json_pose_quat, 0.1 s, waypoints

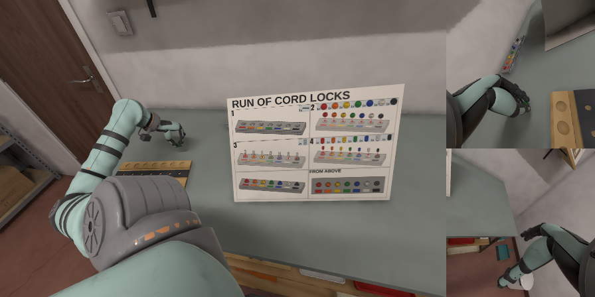R 428 -185 278, -1 0 -100, 100 0 -1, 81, tips 13 -10 103, 18 89 104, 3 90 105. L 152 646 71, 0 -1 -100, -99 -15 1, 3, tips 12 -31 105, 20 -45 105, 5 -48 105. Base. Head 62 39. Camera 105 77 517, 26 68 -68, 88 -46 -13
{"right": {"position": [0.428, -0.185, 0.278], "rotation": [0.001, -0.708, -0.707, 0.005], "gripper": 0.081, "thumb": [0.013, -0.010, 0.103], "index": [0.018, 0.089, 0.104], "middle": [0.003, 0.090, 0.105]}, "left": {"position": [0.152, 0.646, 0.071], "rotation": [0.004, 0.760, -0.650, 0.000], "gripper": 0.003, "thumb": [0.012, -0.031, 0.105], "index": [0.020, -0.045, 0.105], "middle": [0.005, -0.048, 0.105]}, "base": [0.000, 0.000, 0.000], "head": [1.091, 0.688]}

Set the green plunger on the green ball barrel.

{"right": {"position": [0.428, -0.184, 0.278], "rotation": [0.001, -0.707, -0.707, 0.001]}, "left": {"position": [0.204, 0.646, 0.071], "rotation": [0.000, 0.762, -0.648, 0.002], "gripper": 0.001, "thumb": [0.012, -0.032, 0.104], "index": [0.019, -0.045, 0.105], "middle": [0.005, -0.048, 0.104]}, "base": [0.000, -0.001, 0.001], "head": [1.089, 0.687]}
